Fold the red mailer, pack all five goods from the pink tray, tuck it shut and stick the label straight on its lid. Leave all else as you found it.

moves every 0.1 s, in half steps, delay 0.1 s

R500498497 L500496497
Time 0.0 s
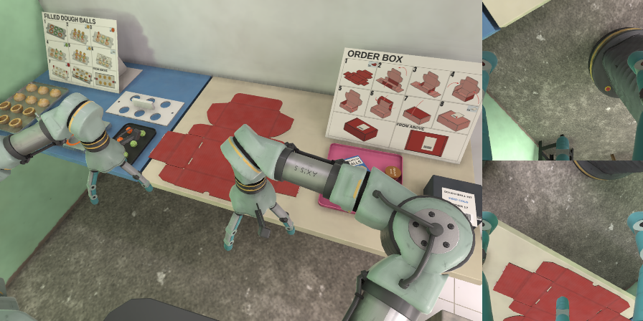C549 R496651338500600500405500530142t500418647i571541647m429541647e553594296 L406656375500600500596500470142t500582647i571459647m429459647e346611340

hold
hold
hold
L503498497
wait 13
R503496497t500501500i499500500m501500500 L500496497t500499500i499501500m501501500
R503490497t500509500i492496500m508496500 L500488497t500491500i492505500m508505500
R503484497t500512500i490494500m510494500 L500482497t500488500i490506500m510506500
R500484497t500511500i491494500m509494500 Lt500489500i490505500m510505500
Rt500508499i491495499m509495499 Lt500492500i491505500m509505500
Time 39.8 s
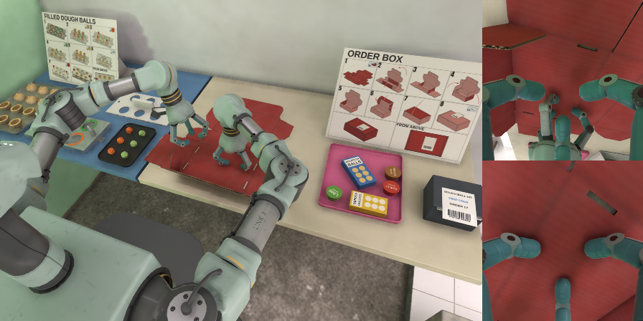C549 R481694419500600500463500407051t500466634i529517634m471517634e514641358 L446673431523596488458521588040t500528632i525486633m476486632e368621411

L481502541494422511500
L481502541493422510500
Rt500499501 L479502539494422511500
Rm484509506 L481502538494420511500
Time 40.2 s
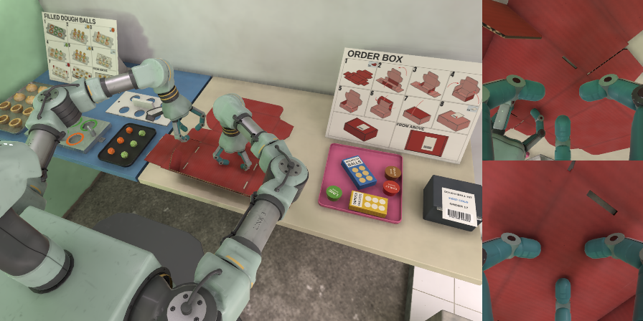C549 R481694420500600500463500407051t500467634i529517634m471517634e514641358 L442674438521598495421520558040t500528632i525486633m476486632e367617410

L482504539493420513500
L484506544494422511500
L485516551494426511500
L487536565496438510500
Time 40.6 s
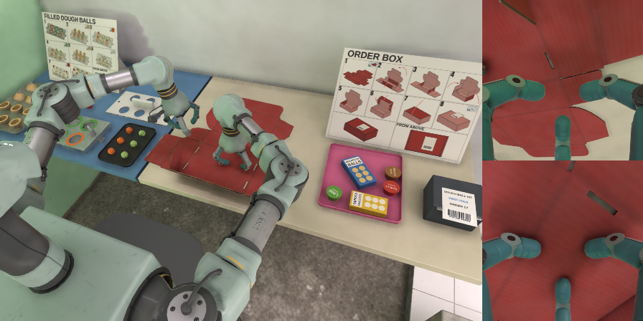C549 R481694419500600501463500407051t500466634i529517634m471517634e514641358 L438675446516599500402516515040t500528632i525486633m476486632e369614410

L493558576496456507500
Rm483510506 L498574579499476504500
L503572569
Rt500498502 L502548542
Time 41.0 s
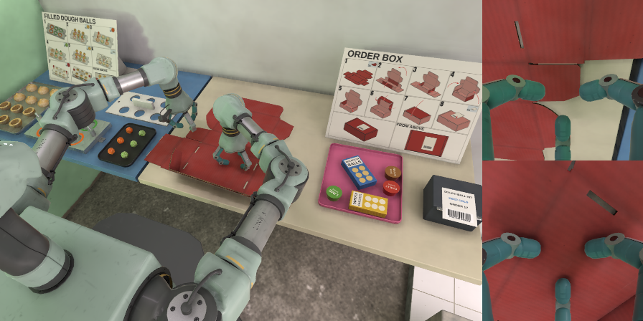C549 R481694420500600501463500407051t500466634i529517634m471517634e514641358 L438687460513599500401513494040t500528632i525486633m476486632e380622410

Ri521507507 L501524518
L501504504501500499500
Rt500498501
hold
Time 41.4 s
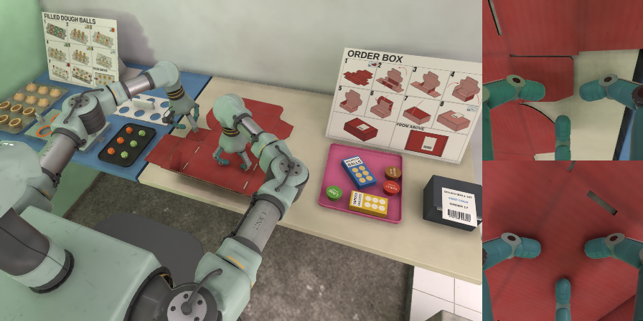C549 R481694419500600501463501407051t500466635i529517634m471517635e514641358 L437689462513599501401513494040t500528632i525486633m476486632e382625410

L501504499
Rm483509507 L501518496e504504499
L500530494
Rt500499500 L500532494
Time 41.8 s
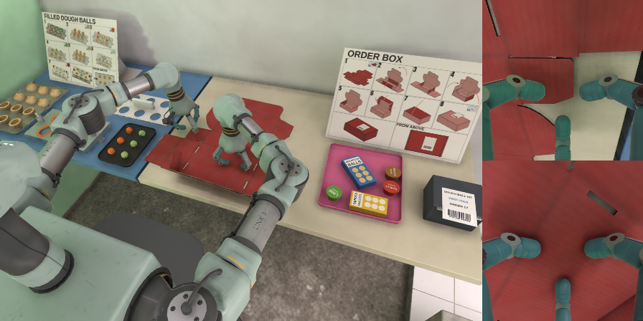C549 R481694419500600501463500407051t500466634i529517634m471517635e514641358 L437691461513599501401513494040t500528632i525486633m476486632e382625410

L503526494
Ri521508507 L507516496
L510506496
L514502495
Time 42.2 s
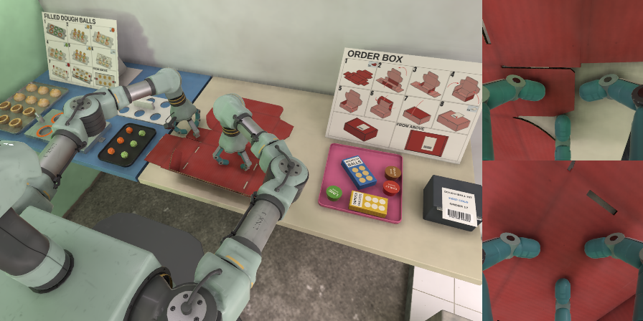C549 R480694419499600500463500407052t500466634i529517634m471517635e514641358 L438695461513599501401513494040t500528632i525486633m476486632e382627410

Rm482509507 L516500493
L517500492t500501501
L517500492
Rt500500499
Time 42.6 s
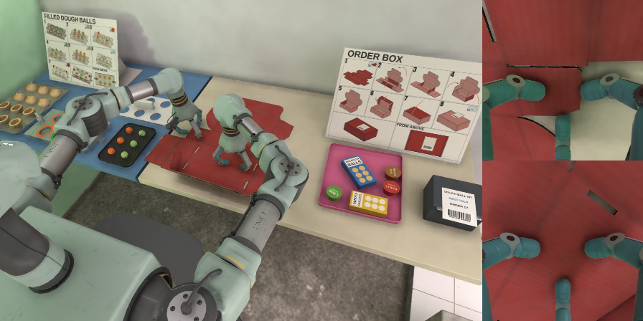C549 R480694419499600500463500407052t500466634i529517634m471517635e514641358 L439695460513599501401513494041t500530633i525486633m476486632e383627410

Ri521508507 L511502492500500494500t500498500
Rt500501500 L509498492500498480500t500497500
Rt500500501 L506494492501498466500t500496499
L504492493501500458500t500495499
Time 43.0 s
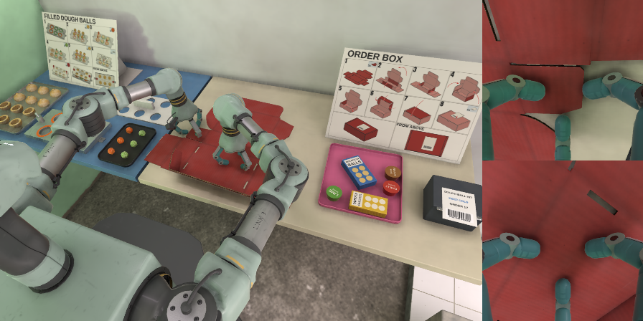C549 R480694420499600500463500407052t500466634i529517634m471517635e514641358 L440694460521598502402521494042t500531633i525486633m476486632e377627411

Rt500500501 L506488492501500452500t500494499
Rm481509507 L506484492502500451500t500494499
L509480492502500451500t500493498
L510478490501500455500t500492498
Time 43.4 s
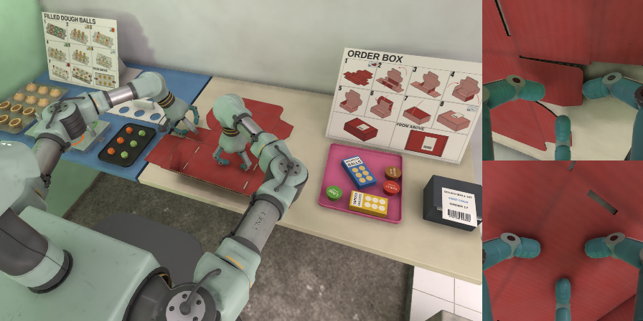C549 R480694419500600500463500407052t500466634i529517634m471517635e514641358 L439691460546589504411546495042t500531634i525486633m476486632e361631410

L517472489501500458500
L523466486501500463500t500492498
Rt500499501 L529464484501500466500t500491498
L520468489502498476500t500500499
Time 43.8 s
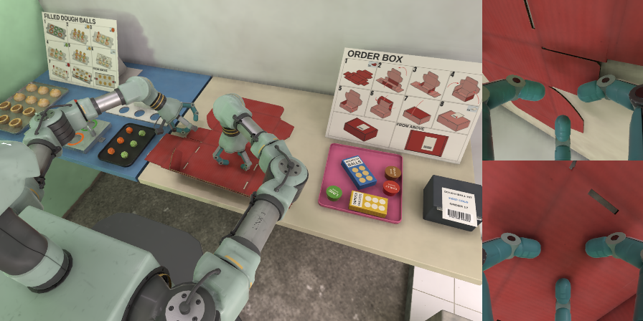C549 R481694419499600500463500407052t500466634i530517634m471517635e514641357 L443685458564577504423564496037t500523632i525486633m476486632e353636409

Rm481509507 L520470489t500504501e490498498
L529474489499500501500t500505501e520474506
L537476487498500516500e545462512
L548476481498500524500e563456514
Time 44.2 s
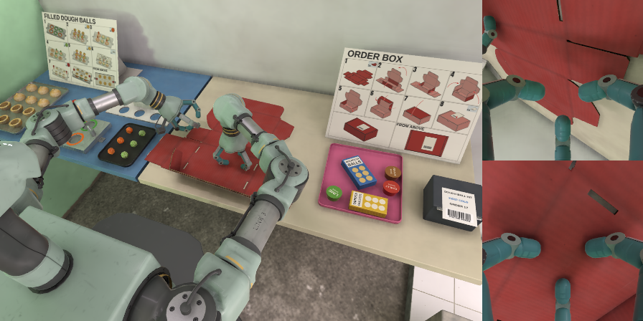C549 R481694419499600500463500407052t500466635i530517634m471517635e514641358 L447681456566575504425566495040t500527632i525486633m476486632e354633409

L554478478499500525500e569456511
Ri520508507e499528496 L561486474498500524500e578458509
L566494473500500523500
Rt500498502 L567506472498500521500
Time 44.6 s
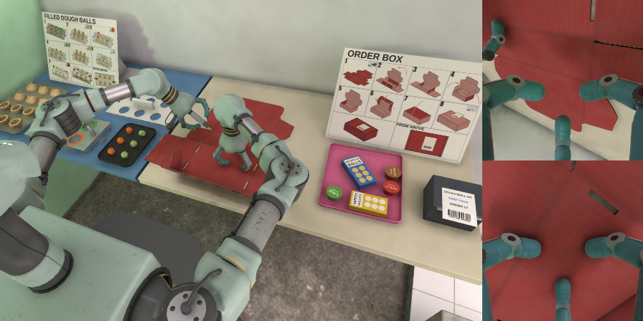C549 R481694419499600500463500407052t500467635i530517634m471517635e514641358 L456678452554584503416555495040t500528632i525486633m476486632e366626411

L564518474498500518500
L558528477500500514500
Rm481508506 L550538480500500508500
L541544482
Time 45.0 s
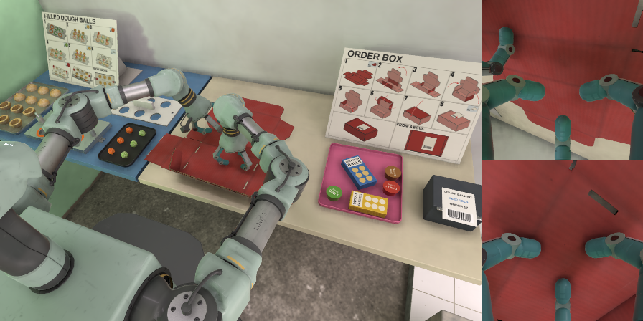C549 R481694419499600501463500407052t500467635i530517634m470517635e514641358 L466683448546589503412547495040t500528632i525486633m476486632e378625411

L533544485
L519530490
Ri519508507 L507510496
Rt500497501 L493480504
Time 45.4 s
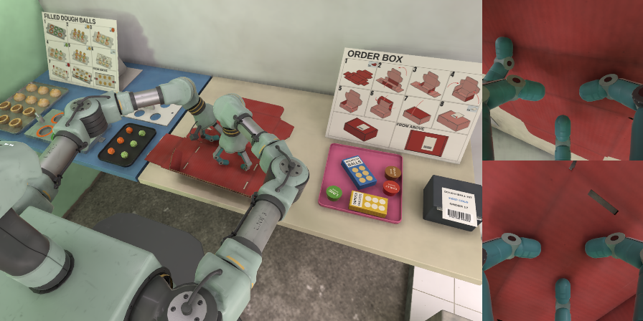C549 R481694419499600501463500407052t500467635i530517634m470517635e514641358 L470688446546589503412546495040t500528632i525486633m476486632e382628410

L481460510500500503500
L473448512500500506500
L469448514498500510500
Rt500498501 L466450516498500513500
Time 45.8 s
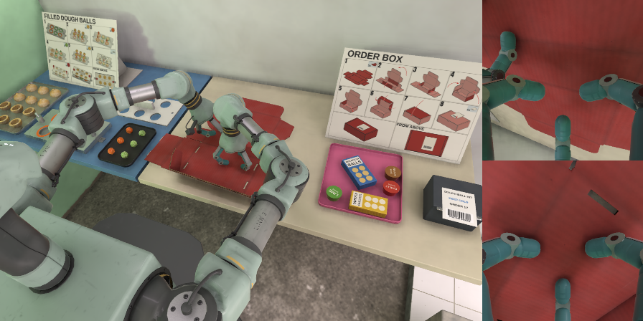C549 R481694419499600501463500407052t500466635i530517634m470517635e514641358 L466681448544590503410544495040t500528632i525486633m476486632e380623410

L463454519498500516500
L461460518500500520500
L464468518500500520500
L477480511
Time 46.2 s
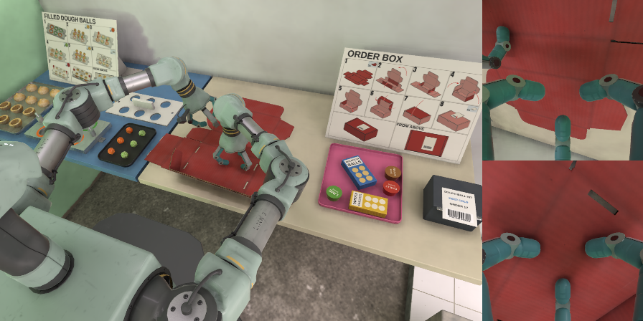C549 R481694419499600500463500407052t500466635i530517634m470517635e514641358 L459674451535594503406535494040t500528632i525486633m476486632e381617410

L491492505498500507500
Rt500498500 L499498501
hold
Rt500499500
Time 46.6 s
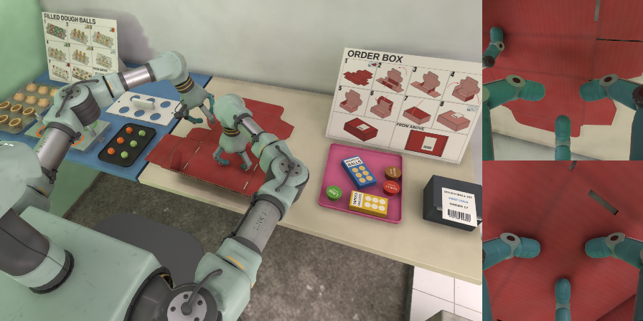C549 R481694419499600500463500407053t500465634i530517634m470517635e514641358 L457673452532595502405532494040t500528632i525486633m476486632e382616410

Rm481508506
L500500500
Rt500501500i518508507 L472502494500500508500e486486500
L431506486500500520500
Rm481507506 L404516487498502527500
L400528497497502528500
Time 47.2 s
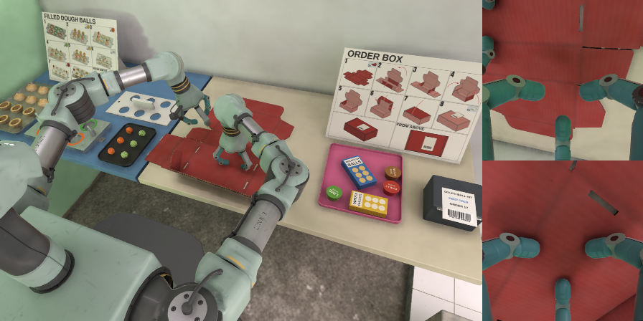C549 R481694419499600500463500407053t500466634i529517634m470517635e514641358 L448674450523597502403523494040t500528632i525486633m476486632e376613410

L423544515497502523500
Rt500501501 L454556536498500516500
L482564551
L499564557
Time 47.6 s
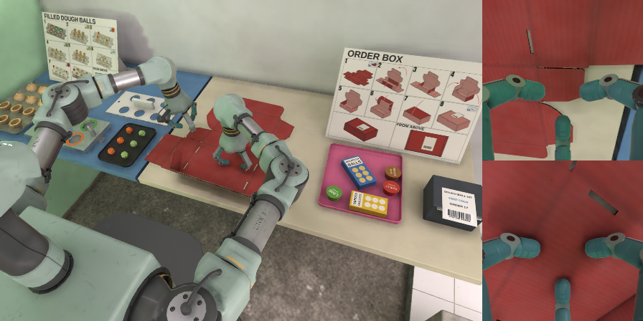C549 R481694419499600500463500407052t500466634i529517634m470517635e514641358 L437683455513599500401513495040t500528632i525486633m476486632e376618410

L503548544
Rt500500501 L501528524
hold
hold
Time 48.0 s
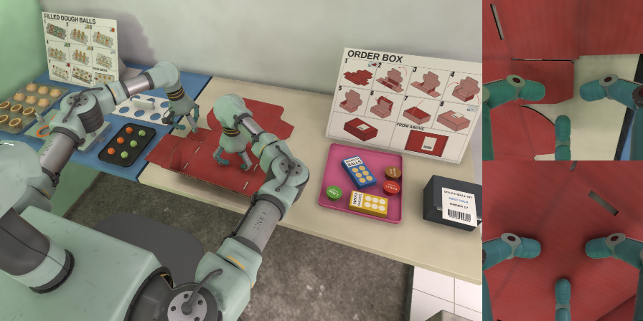C549 R481694419499600501464500407052t500466635i529517634m470518635e514641358 L437689461513599501401513495040t500528632i525486633m476486632e381624410

hold
L503514500
Ri519507507 L504528499
L506536497
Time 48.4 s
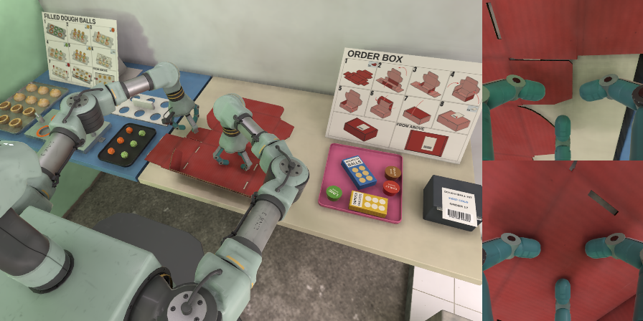C549 R481694419499600501464500407052t500466635i529517634m470518635e514641358 L438692461513599501401513495040t500528632i525486633m476486632e382625410

Rm482506506 L504530499
L506516497
L510506496
L513502493
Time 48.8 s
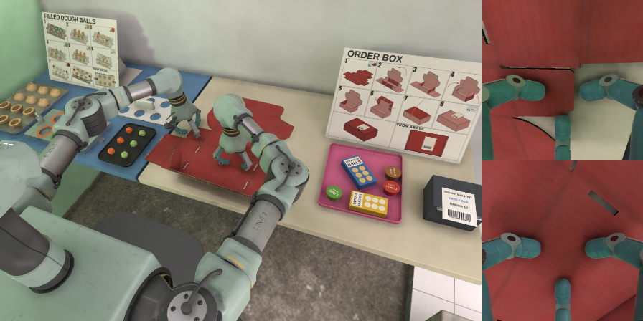C549 R481694419499600501464501407052t500466635i529517634m470517635e514641358 L438695461513599501401513495040t500528632i525486633m476486632e382627410

L516502493
L516502493
L517502492
Ri518506507 L514502492
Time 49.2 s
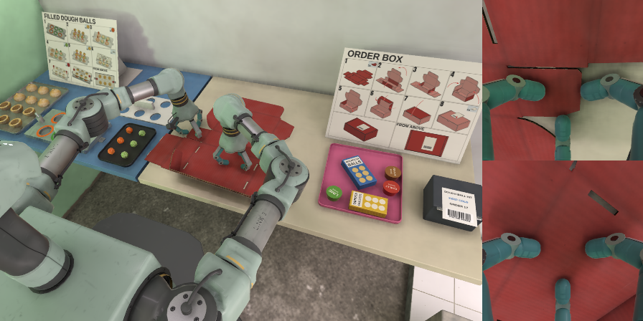C549 R481694419500600501464501407052t500466635i529517634m470518635e514641358 L440695460512599501401512495041t500530633i525486633m476486632e384627410

Rt500499500 L511502492499500496500
L511498492500500483500t500497500
L509494492501500469500t500496500e438504507
L507492490501500458500t500495500
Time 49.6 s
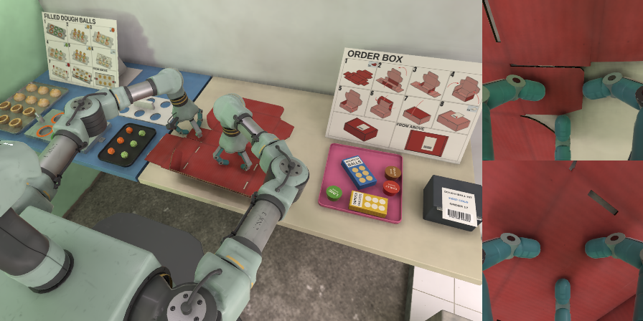C549 R481694419499600500463500407052t500466634i530517634m470517635e514641358 L440694460519598502402519495043t500532633i525486633m476486632e379627410

Rt500500501 L506490492501500452500t500494499
Rt500501500 L507486490500500450500t500493499
L509482492501500452500t500492498
Rm482506507 L512480489501500455500t500491498
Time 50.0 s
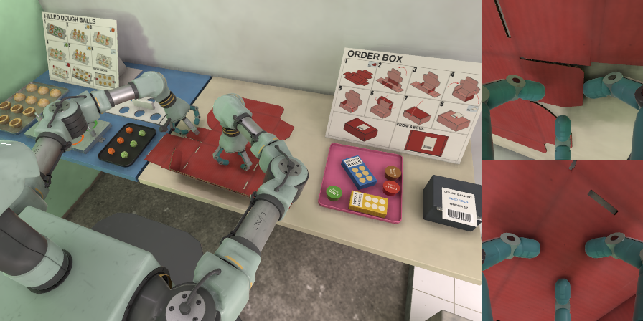C549 R481694419500600500463500407052t500466634i530517634m470517635e514641358 L440691460544590503410544496043t500532634i525486633m476486632e363630411

L516474488501500458500t500490497
L520468486501500460500
L527464485501500463500t500490497
Rt500499500 L533468482499500470500t500491498
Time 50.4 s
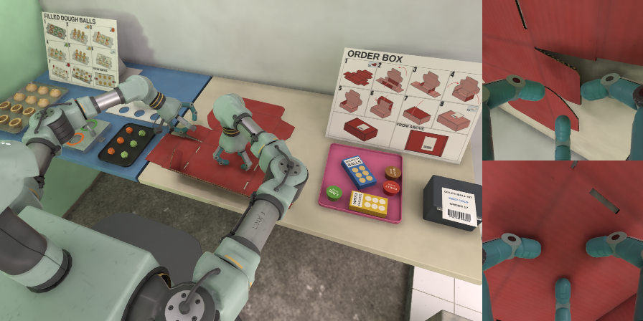C549 R481694419500600500463500407052t500467634i531517634m471517635e515641357 L441684459564576504424565497037t500524629i525486633m476486632e353634409

Rm481506507 L537472481
Rt500499501i516507508 L543480481497500497500t500499503
L547484483498500513500t500504505
Ri516507508 L556486480498500521500t500507507e559454512
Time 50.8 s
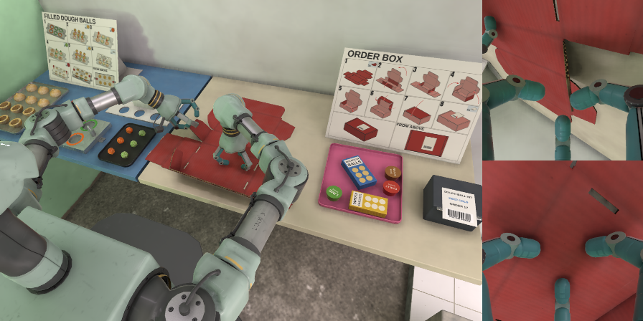C549 R481694419499600500463500407052t500466635i530517635m470516635e514641357 L446680457566575504425566496033t500517626i525486633m476486632e354633409

L563488476498500524500t500510508
Ri516507507 L564482474500500523500t500507504
Rm482507506 L564490472500500523500t500505502
Ri516507507 L564504472500500523500t500503501
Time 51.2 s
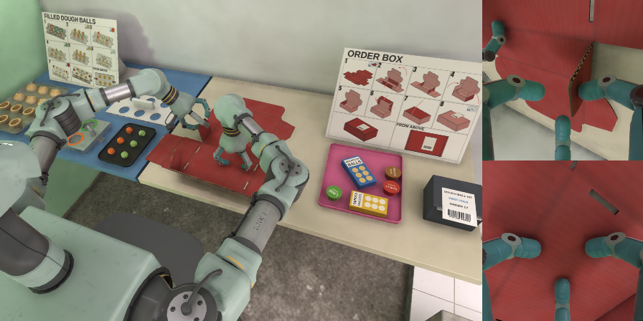C549 R481694419499600500464500407052t500467635i530517635m470517635e514641358 L456678452555583503417555496041t500529635i525486633m476486632e366625411

L564516472500500520500t500502500
L559526474500500514500t500501499
L553536477498500510500t500499499
Ri515507507 L543544481t500498498
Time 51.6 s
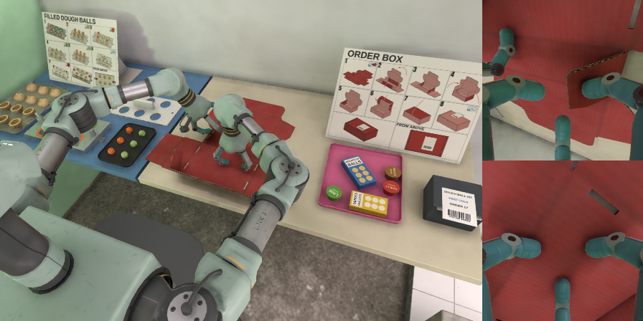C549 R481694419499600500464500407052t500467635i530517635m470517635e514641358 L466682447547588502412547496042t500531634i525486633m476486632e378624411

Rt500498501 L533546485
L520534492
L509514497t500499499
L496486504
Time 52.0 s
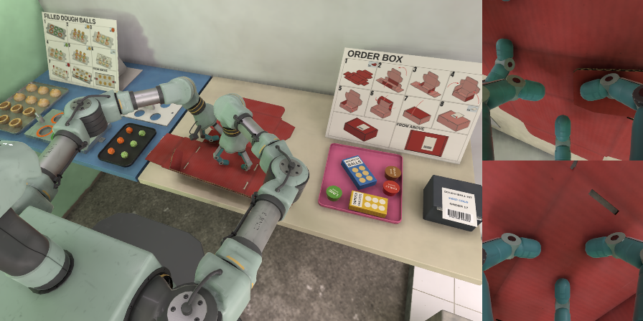C549 R481694419499600500464500407052t500467635i530517635m470517635e514641358 L470688445546589502411546496041t500529633i525486633m476486632e382628410

L486464508
L476450512500500503500t500499500
L470448515500500508500
L466450516498500513500
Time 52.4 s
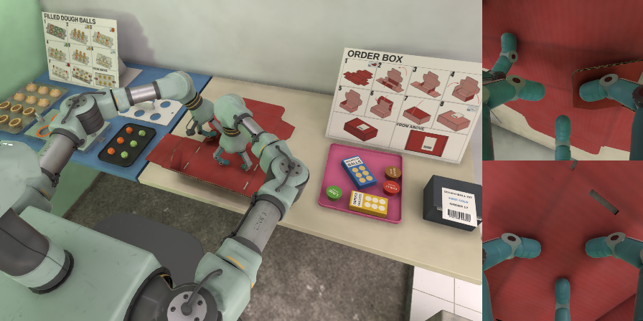C549 R481694419499600500464500407052t500467635i530517635m470517635e514641358 L466681447544590502411544496040t500528632i525486633m476486632e380623410

Ri515507508 L463454519498500516500e507456496
Rt500497502 L461458518498500518500e511460495
L463466519500500520500e520464495
Rm483507506 L474478514500500517500t500501500e520480495
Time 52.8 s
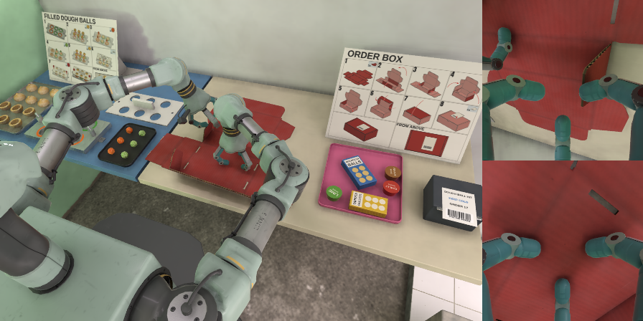C549 R481694419499600500464500407052t500466635i530517635m470517635e514641358 L460674450535594502407535495040t500527632i525486633m476486632e381616410

hold
hold
Ri515507507
hold
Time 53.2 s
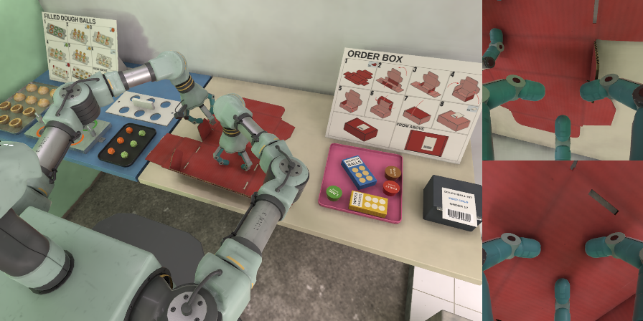C549 R481694419500600500464500407052t500466635i530517635m470517635e514641358 L458673451531595502405531495040t500528632i525486633m476486632e383615409

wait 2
L500502500
hold
Rt500497501i514507507m484508505
hold
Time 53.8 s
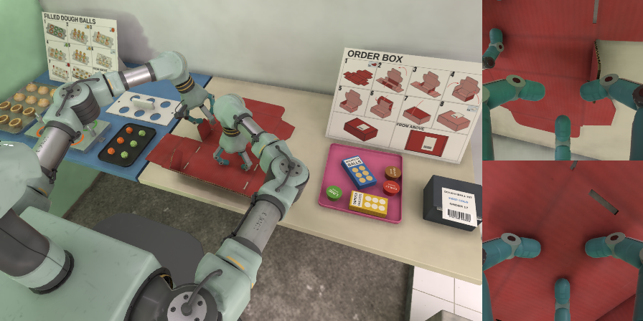C549 R481694419500600500463500407053t500466635i530517635m470517635e514641358 L458673451531595502405531495040t500528632i525486633m476486632e382615409

hold
R500504492t500505498i499499500m501499500 Lt500505501i505497502m495497502
R500466492i497498499m504498499
R499426493i496498498m505498498 Lt500504501
R499390493 L499492487501502501500t500502501
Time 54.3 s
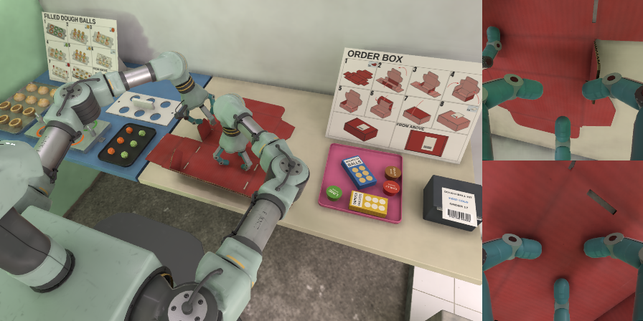C549 R481692419500600499463499407048t500470633i528516635m471516635e515637358 L458674452531595501405531495049t500533633i529483634m472484634e382615409

R500380483503506500500i497499499m503499499 L500482448503520511500m499499501
R506388469503514500500i498499499m502499499 L502474407505538523500
R515424438506534503500t500502499i491495495m509495495 L505470378506552533500t500500501
R526464406506552506500t500499500i499499500m501499500 L507470371508556537500
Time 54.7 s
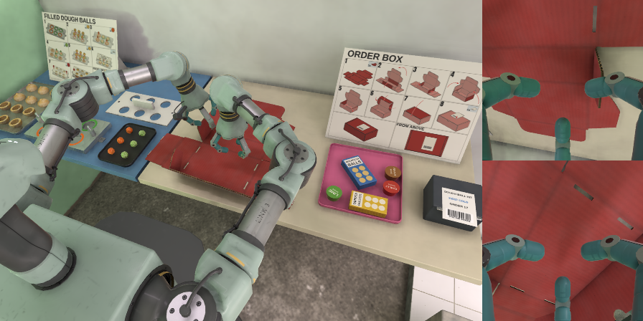C549 R481673416500600501459501409042t500471633i525514633m475514633e520624355 L458671442524597500403524509052t500534634i529483635m471483635e382610409

R532502380508564509500t500501500 L507490377506554535500
R532520372508570509500 L506518388506548533500e550476485
R531528370508572509500 L503556425502532523500
R529528372508572509500 L501582460
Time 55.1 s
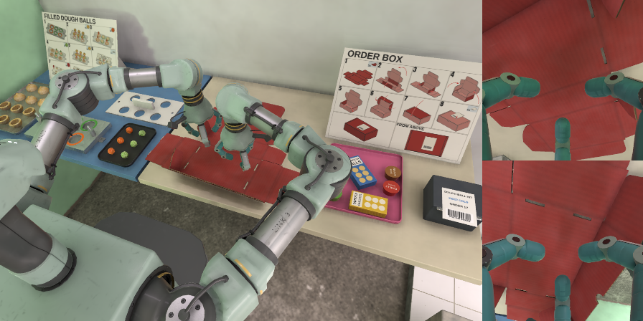C549 R486673396497600508428503431039t500472633i523513633m476513633e538622340 L458671422503600500408503539052t500534635i529483635m471483635e388604406

R528528373508572509500 L497598486499506504500
R526528380507568507500 L496598496
R517520414504546507500 L497582497
R507508455501524504500 L499560499
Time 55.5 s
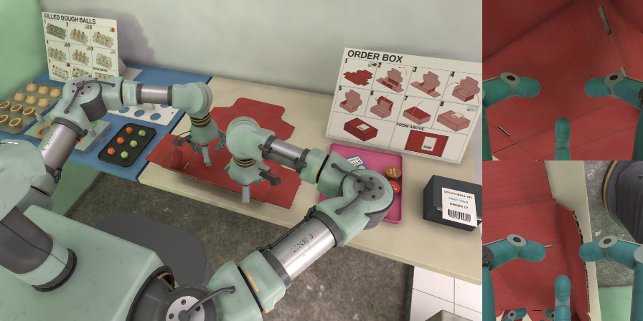C549 R491678376497599515406503466039t500472633i524514633m476514633e550621324 L458687419500600500410500543052t500534635i529483635m471483635e390615408

R500502486 L499534499
hold
hold
hold
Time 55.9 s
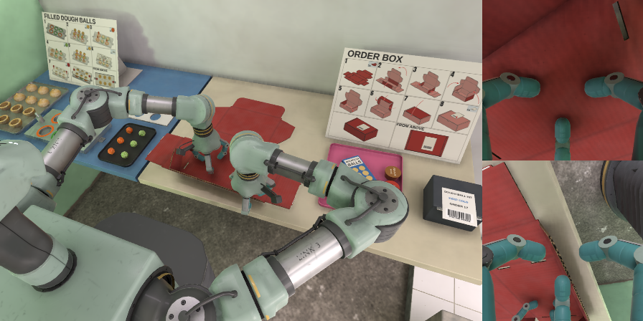C549 R492679372497599515404501472039t500472633i524514633m476514633e550622322 L458694419500600500410500543052t500534635i529483635m471483635e391618408

hold
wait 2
R497496500 L496496499
L494494497
R497496500
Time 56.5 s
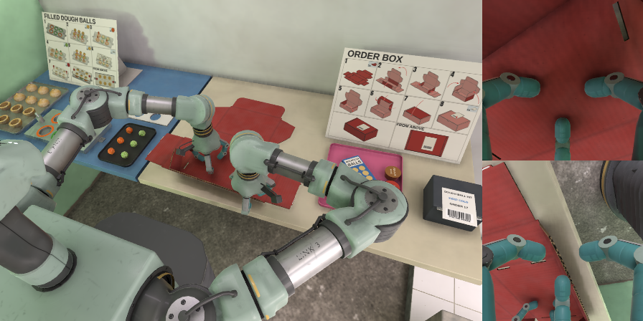C549 R492679372497599515404501472039t500472633i524514633m476514633e550622322 L458693419500600500410500543052t500534635i529483635m471483635e390618408

R497498500
hold
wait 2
L499502499
L499508499
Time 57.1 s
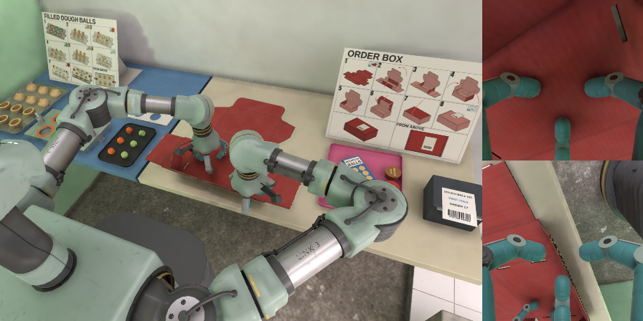C549 R492679373497599515404501472039t500472633i524514633m476514633e550622323 L458693419500600500410500543052t500534635i529483635m471483635e390617408

L499512499
L497514500
L496516499
L496522499
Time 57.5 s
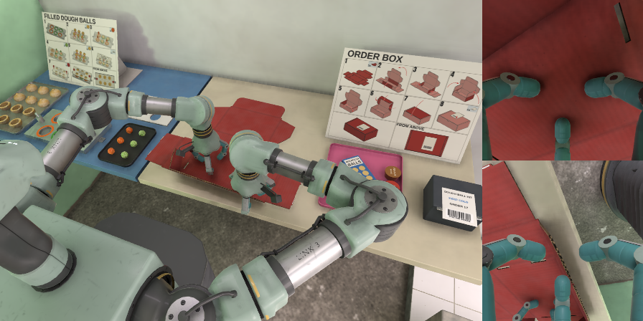C549 R492679372497599515404501472039t500472633i524514633m476514633e550622323 L458694419500600500410500543052t500534634i530483634m471483634e390619408

L496524499t500501501i500500501
hold
Lm499500502
L496522499i500500502
Lt500501502
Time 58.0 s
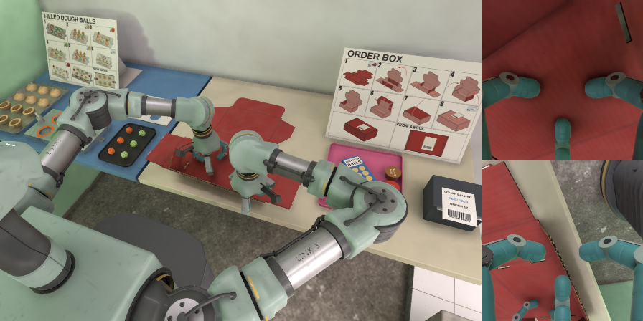C549 R492679372497599515404501472039t500472633i524514633m476514633e550622323 L458695419501600500410500543052t500534634i530483633m471483634e390619408

Lt500500503i499500503
R504516510 L496524499m499499503
R508540523 L496528499
R512560533 L496534499t500501503i499500503
R515568538e493564510 L496538499
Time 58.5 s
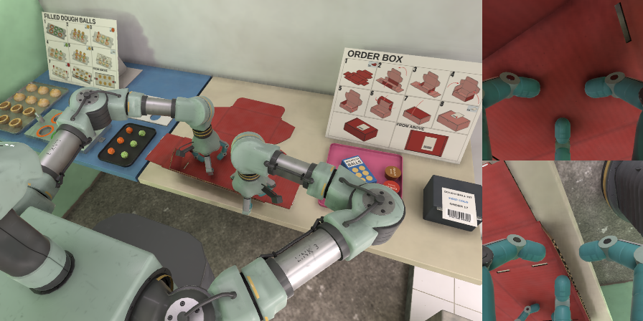C549 R493684375497599515404501472039t500472633i524514633m476514633e550626324 L458694419501600500410500543052t500534634i530483634m471483634e390619408

R520546541 L496540499m498499503
R529514547 L496542499i499500504
R531486556497500500500 Lt500500502
R527474566494500500500
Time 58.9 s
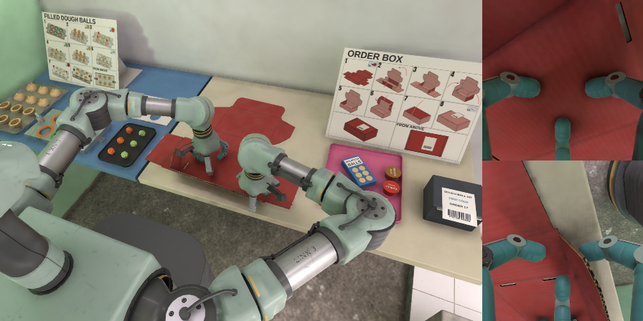C549 R498689383497599514404501472039t500472633i524514633m476514633e549632325 L458694419501600501410500543052t500534634i530483634m471484634e391619408

R513474574493500498500
R498476576494500500500i500500499 Lt500499502
R479484573494492500500i499499499 Li499499505
R463490571494482500500 Lm497498504
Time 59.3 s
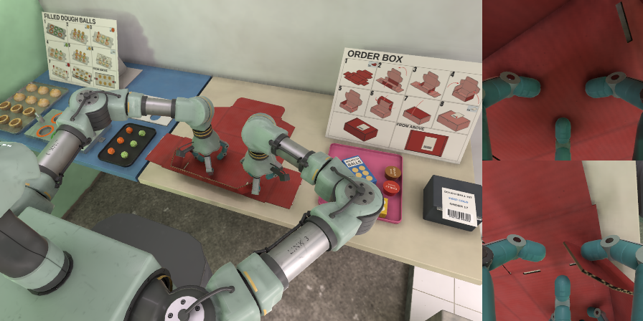C549 R498685395497599510404500471041t500472633i526515633m476514633e543629334 L458694419501600500410501543052t500534634i530484634m471484634e391619408

R446498563493464504500i498499499 Lt500498501i499498505
R435504554493448510500 Lm497497504
R436508537493442515500i497499499
R446508522497446517500 Lt500498501
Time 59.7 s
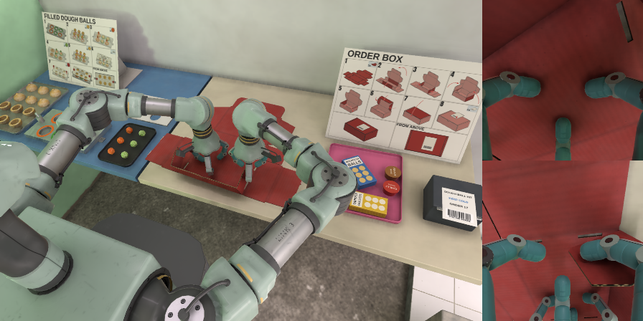C549 R487686405489599503418492443040t500472633i525514633m476514633e533631345 L458695419501600500410501543051t500533633i530484634m471484634e390619408

R455506510500450517500i498500499
R459506506501454518500 Lm496496505
R460506502504452518500 Li499497506
R463504496508450523500 L493544498
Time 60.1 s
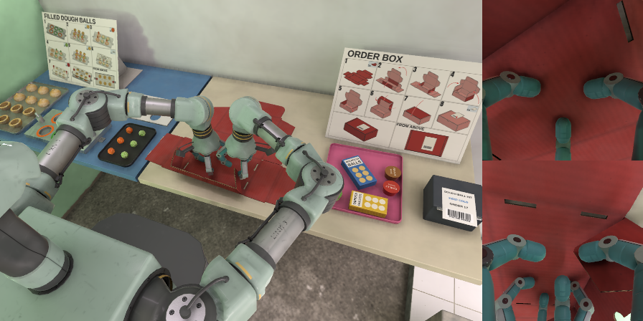C549 R480686406479598499436486425039t500472633i524513632m476514633e530636347 L458695419502600500410502543050t500532633i530484634m471484634e390619408

R465504492512448524500 Lt500499500i499496506m496495505
R465502492514448526500
R463504488515448530500
R458508482513448537500i500501501 Li499495506m495494505
